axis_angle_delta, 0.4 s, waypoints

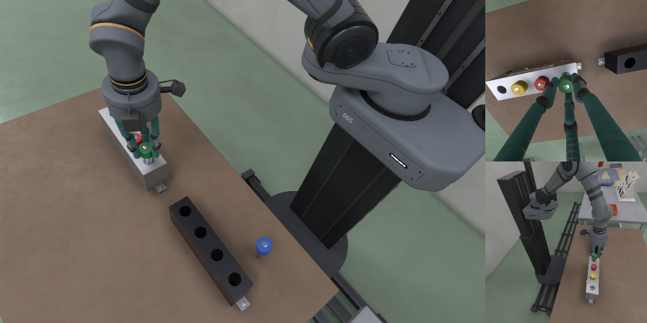R 501 -285 132, -1 0 -100, -51 86 0, 33. Base. Camera 646 152 726, -43 -39 -82, -78 61 12

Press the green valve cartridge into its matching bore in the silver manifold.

position: 0.0 0.0 -2.7; gripper: 2.4
base: 0.0 0.0 0.0
